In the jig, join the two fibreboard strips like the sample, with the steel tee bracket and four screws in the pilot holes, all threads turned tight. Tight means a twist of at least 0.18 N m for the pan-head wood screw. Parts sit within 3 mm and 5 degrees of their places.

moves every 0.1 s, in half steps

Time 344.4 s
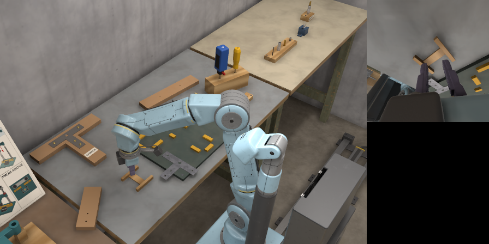C541 R460770485499600501464499593027e538694475

R521492601502496499500
R526492617504496500500
R527494623508494498540
R530496628513494495540
R530496628514494492540
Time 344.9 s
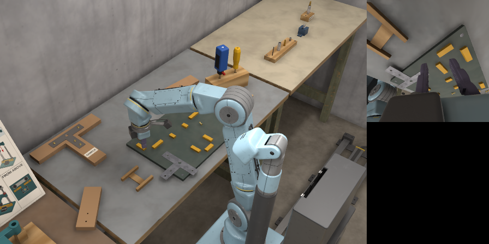C541 R469768517502600508460494591046e540695481

R529496626515492487533
R529498629518490483500
R529500629520490479500
R529500629521488476500
R529500629523486473500
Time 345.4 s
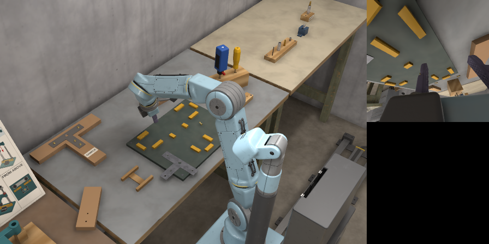C541 R478767551519595524449488585072e535699493

R529502629523486468500
R530504631523486464500
R529506629523484459500
R528508627519484457500e453548559
R527512626517486458500e454554561
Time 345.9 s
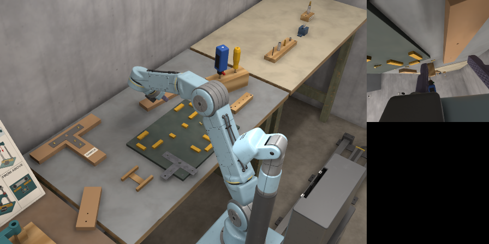C541 R488768586546577544435496576072e524709509

R526516612512490470500e467550554
R521516587509494483500e480540546
R514514559
R508514537
R505510516
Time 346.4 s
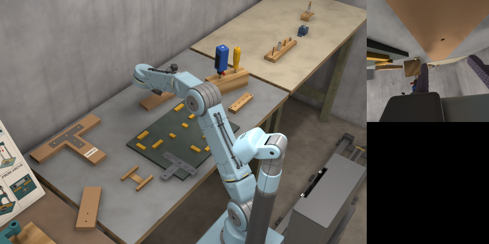C541 R493772604553569549432500574072e519719520

R501504506
hold
hold
hold
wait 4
R505512504497500499500
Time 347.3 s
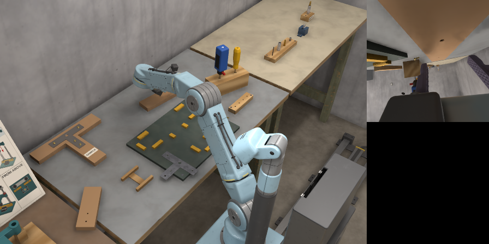C541 R493773604553569549432500573072e519719520

R510524510
R511530512
R508528509
R504522507
R503526510497502499500
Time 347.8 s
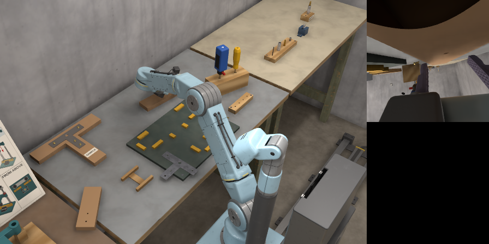C541 R495777606553569549432500573072e520721522

hold
R502526508497500499460
R502526508498500501460
R503526510498500501460
R503526510496500500460
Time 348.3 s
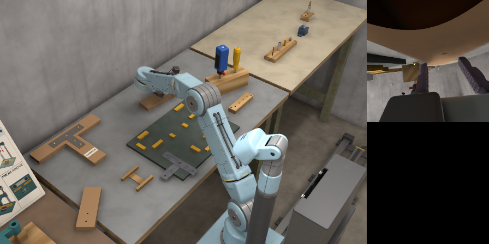C541 R494777606553569549432500574054e519721523

R504528507496500500490
R506528503496500500490
R506526503496502500490
R506526503496502500490
R506526503495500499490
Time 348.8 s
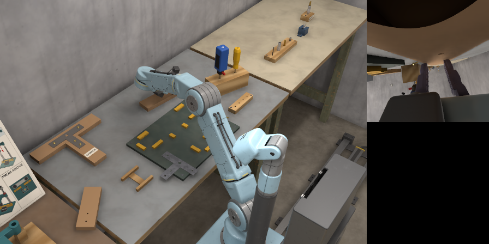C541 R494777607553569549432499574030e519721523

R506526503495500499490
R506526503495502499490
R508526502495502499478
hold
hold
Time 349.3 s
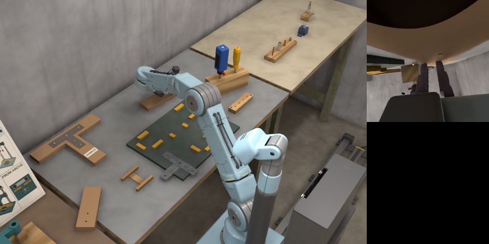C541 R494777607552569550432499573009e519721523

hold
hold
hold
hold
R499502503500500500500
hold
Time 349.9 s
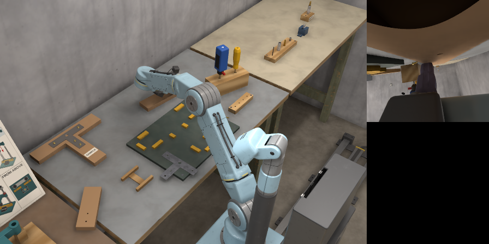C541 R494777607553569550432499573000e519721523

R501502502
hold
hold
R500498500500500500540
R500492500500500500540
R503490494500500500540
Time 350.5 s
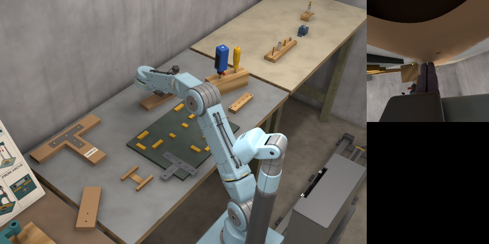C541 R494776607553569550432499573005e519721522

R505492488497502499540
R506494487497502499540
R505498488500500500540
R504500491
hold
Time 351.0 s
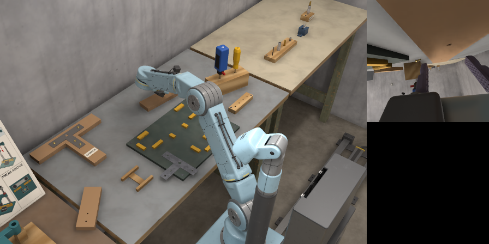C541 R495775604553569549432500574072e520719520

hold
hold
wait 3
R500508504
R501516506
R502522508
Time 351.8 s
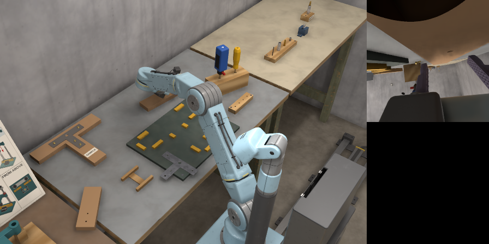C541 R495777605553569549432500574072e520719521

R504522507
R504518507
R501512506
R499506503
hold
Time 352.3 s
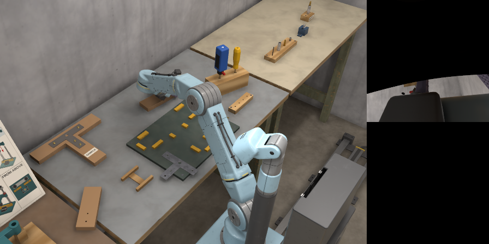C541 R496781606553569549432500574072e520721523

R500498500500500500460
R500500500500500500460
R500500500500500500460
R500500500500500500460
R500500500500500500490
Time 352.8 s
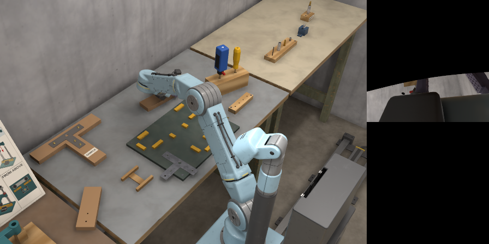C541 R496781606553569549432500574057e520721523

R500500500500500500490
R500500500500500500490
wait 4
R500486500
R500474496
R501460474500498500500
R502456448500496500500
R501462418500494500500
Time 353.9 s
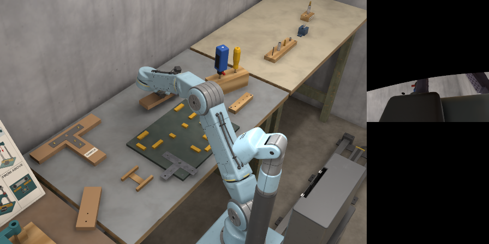C541 R496773600552569549431500573057e522716517

R503476397500492500500
R503486385500490500500
R504492384500490500500e539452431
R504500384500492500500
R505504386500492500500
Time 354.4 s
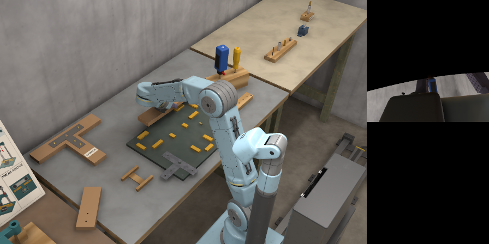C541 R496770571548569554425500566057e531702498

R503508406500492500500
R503510426
R501512446500498500500
R499512466
R499508482
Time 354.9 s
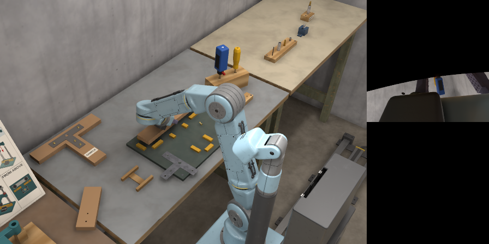C541 R496773553546569556422500563057e534698488

R500502493
R501500497
hold
hold
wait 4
R500504500
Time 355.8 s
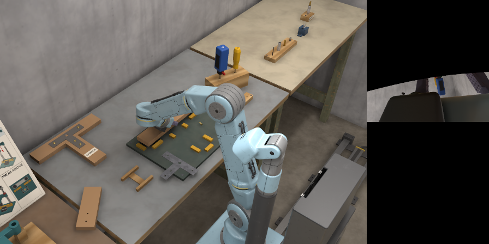C541 R496774552546569556422500563057e534698488

R500512500499500503500
R500516500
R500514500
R500510500
R500508500
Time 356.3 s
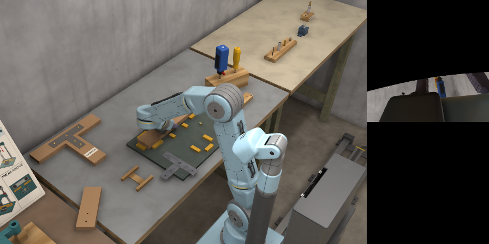C541 R496777552545570555422500563057e533698489

hold
hold
hold
R500500500500500500510
hold
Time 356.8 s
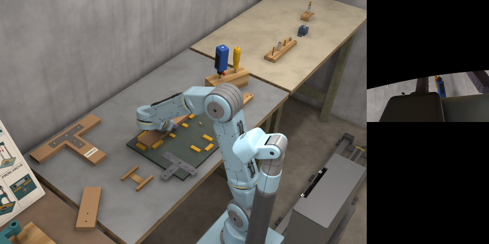C541 R496778552545570556422500563064e533698489

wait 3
R501500497
hold
R502500499
hold
hold
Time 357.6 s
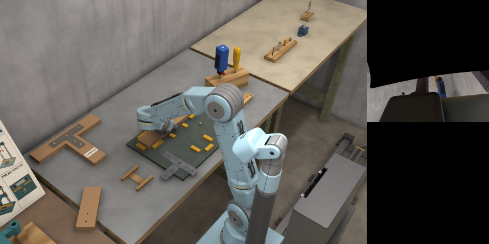C541 R497778551545570556422500563068e533698489

hold
R497482495
R490466487500502500500
R471464461500508507500
R452474438498518513500
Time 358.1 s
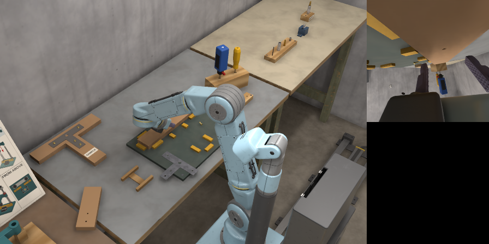C541 R492772546545571554425497566068e534697487

R442482425495534524500
R441488423494552534500
R443494426493562536500
R443494426493566536500
R444496428490566531500
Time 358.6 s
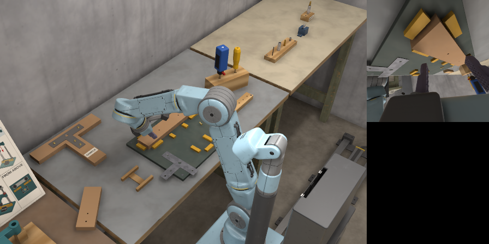C541 R476769526541587527471484594068e528699486

R443498426488568528504
R443500426488568523500
R442498425486570520500e478512513
R442498425484570516500
R441500426481572511500
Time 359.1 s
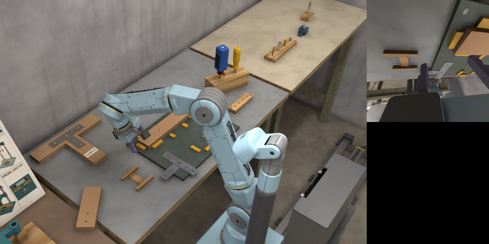C541 R460768506529595492537496593072e522702488

R441500423480570505500
R439502422478570501500
R437502419476570498500
R439502422473568493500
R438504421470566488500
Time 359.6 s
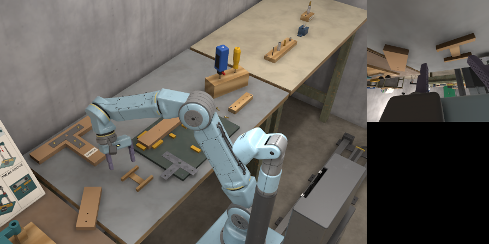C541 R444769487515590460583510555072e513706489

R437506419469564483500
R436506417467560480500
R435508415466554478500
R438510421476538482500
R443512426484522488500
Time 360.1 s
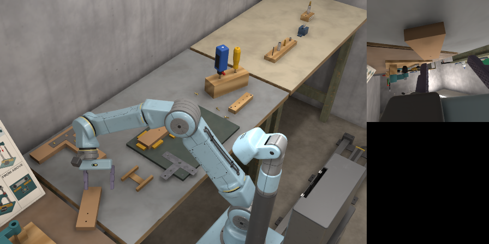C541 R424770463501572431600501504072e502712487

R462512446493510495500
R477512469
R489508485
R493506492
R499502498
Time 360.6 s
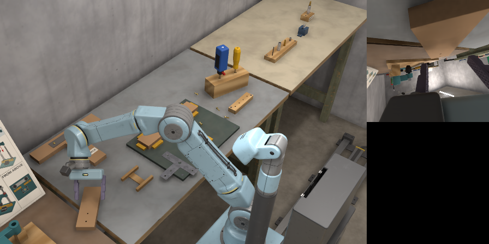C541 R419772456500571429600500501072e497715484

hold
hold
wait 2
R501514497
R500528493
R499534491
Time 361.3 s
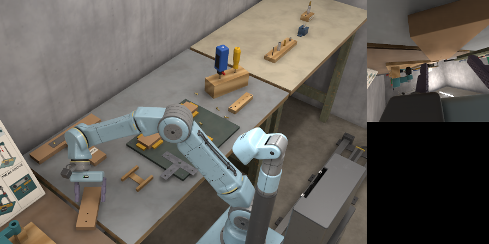C541 R420775456500571429600501501072e497715484

R501530490
R504524491
R504514495
R503506498
hold
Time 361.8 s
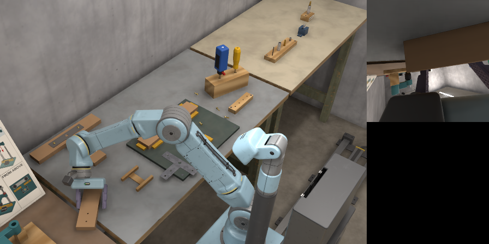C541 R420781454500571429600501501072e496716484

hold
R500500500501500502460
R500500500501500502460
R500500500500500500460
R500500500500500500460
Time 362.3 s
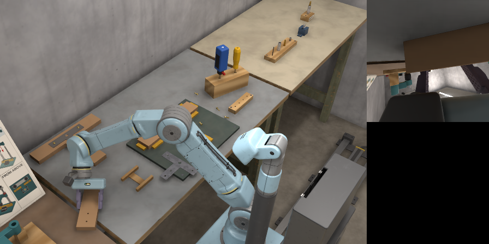C541 R420781454500571430600501501058e496716484

R500500500500500500490
R500500500500500500490
R500500500502500499490
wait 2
R500500500500500500500
hold
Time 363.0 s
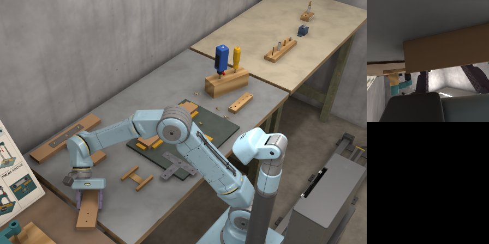C541 R420781454500571430600501501057e496716484

hold
R500484500
R503468505
R519452521500506500500
R538446545500516500500
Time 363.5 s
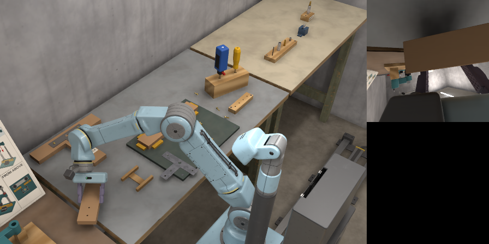C541 R423774457498571430600501498057e499713484

R557448571500534500500
R569462587499552498500
R578474594497566499500
R580480594500570500500
R582486598500570500500
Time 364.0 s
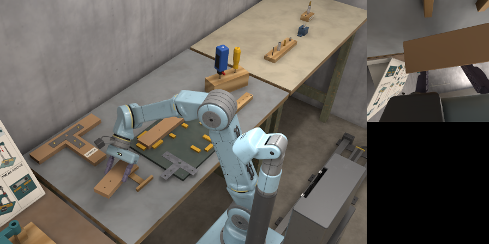C541 R443765480461571441584501446057e528698480

R585488599500570500500
R586492596499570498500
R589494594499570498500
R592498595500572500500
R595500593502572499500
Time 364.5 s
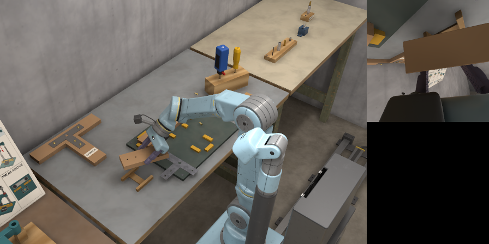C541 R469764505432570477532501405057e553691467

R596502590500572500500
R595504588500572500500
R596508585499572498500
R597512583499574498500
R597514583500572500500
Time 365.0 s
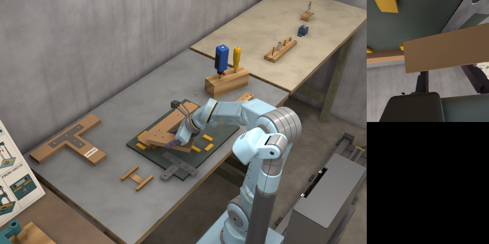C541 R496766528433570525464500407057e567692454

R595518579500566500500
R583526572499548498500
R566530561501528497500
R542528545502512499500
R521524525
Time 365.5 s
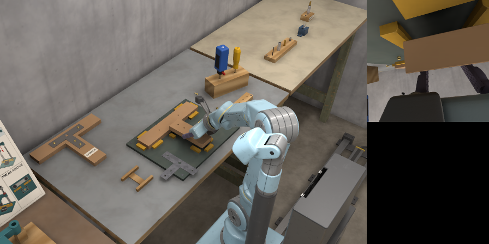C541 R515773543444570545437500422057e566691456

R509514511500500500500
R503508505
hold
hold
hold
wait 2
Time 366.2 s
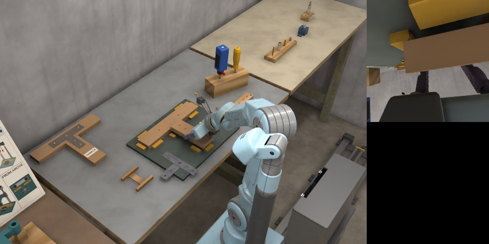C541 R515774544444570545437500422057e565691458

R497504499502500499500
R496510500
R497512499501500497500
R501512502
R498510501
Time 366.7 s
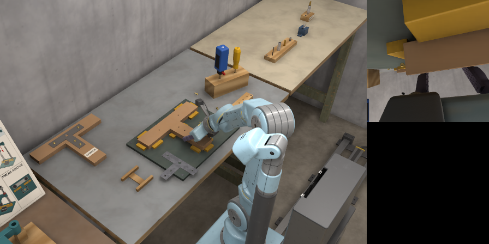C541 R515777544446571545437501422057e564691460

R498510501
hold
hold
hold
R500500500500500500510
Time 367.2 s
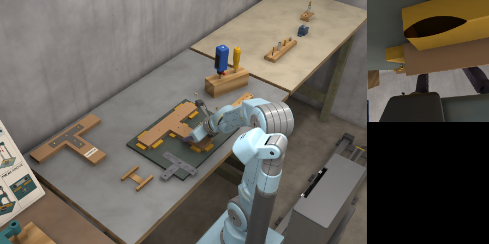C541 R514778544445570546437501422058e563691461

R501500502
hold
R502500503
hold
hold
hold
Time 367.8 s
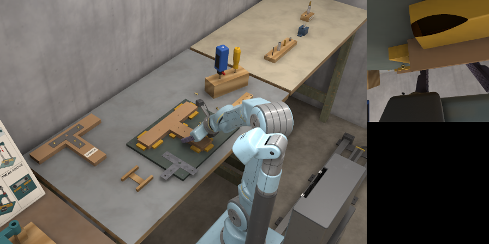C541 R515778545445570546437501422067e563691461

R505482497
R508466493501500497500
R497466479500492488500
R483476466501482478500
R481484463504476467500e486502464
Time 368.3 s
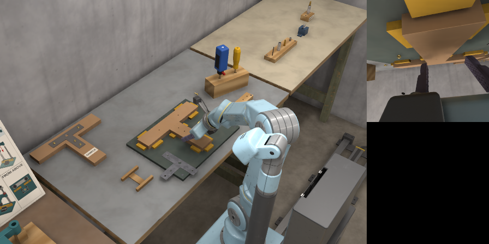C541 R514771540448574542443507418067e566692453

R484492465505470460500e474502471
R482496464504464456500
R480496461507460452477
R478496457507456445500
R479498456506456443500
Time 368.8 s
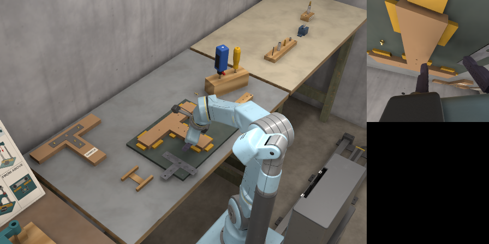C541 R508769530472590532481528406059e560692448

R479500456506456443500
R477500456507452440500
R477500456507452440500
R478502455507454440500
R478504455507454440500
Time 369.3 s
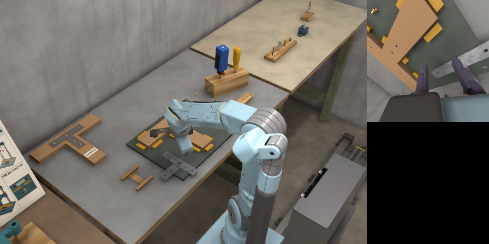C541 R502769518510594533538527411044e556691454

R477506456508454442500
R478510455507456445500
R476512451507456445500
R480514461505470460500
R487518473502484480500
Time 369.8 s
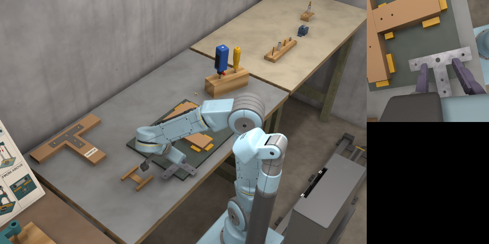C541 R495772506538580547576502435044e546692470

R496516486
R498510492499500498500
hold
R500500500500500500500
hold
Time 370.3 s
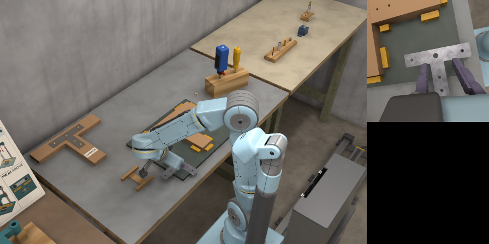C541 R494774504539579548577500437044e544693473

R500500500
hold
hold
R501514502
R502528503
R504528502
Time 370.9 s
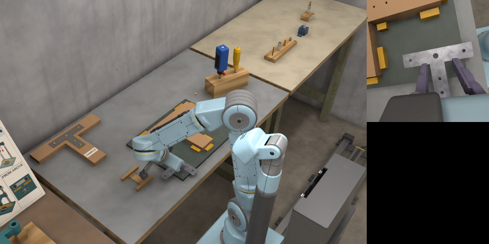C541 R494776504539579548577500437044e542693474

R506516499
R504508500
hold
R500502500500500500460
R500502500500500500460
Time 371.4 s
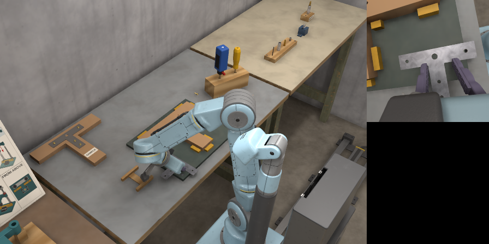C541 R495779504539578548577500437042e542693475

R500502500500500500460
R501502502500500500469
hold
hold
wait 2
R501486502
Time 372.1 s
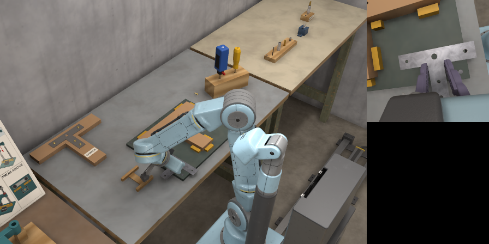C541 R495779504539578548577500437030e542693475

R500470507500498500500
R495460528500482500500
R491462552500462500500
R489472564500444500500
R485482569500430500500
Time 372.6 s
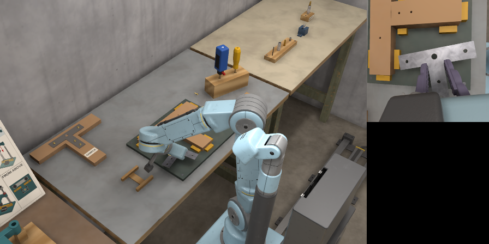C541 R494771514526579556591500458030e549692466

R485490569500424500500
R484492565501424502500
R487496561501426502500
R490500554500432500500
R490500547500440500500
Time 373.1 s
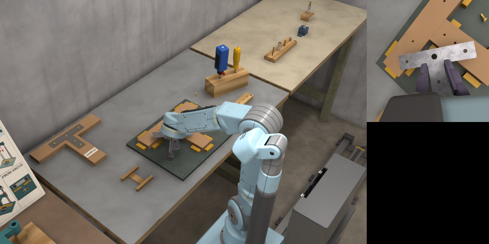C541 R491770531485579560597499525030e556691457

R493500539500450500500
R496502533500456500500
R497502527501464502500
R498502524501468502500
R499502522500472500500
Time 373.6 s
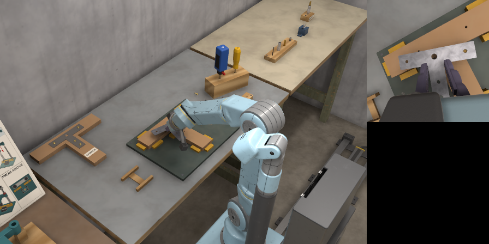C541 R490770540463579550580500560030e557691462

R498502520500474500500
R499502519502476499500
R500504523502478499500
R500508528500480500500
R500510528500486500500
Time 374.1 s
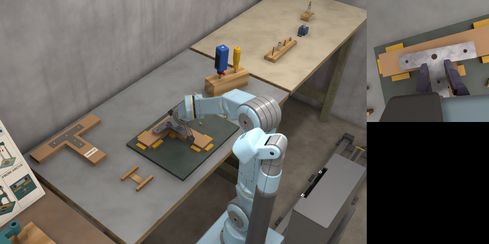C541 R490771546454579541566500576030e555691468

R501508522
R502508515
R500504507
R499502503
hold
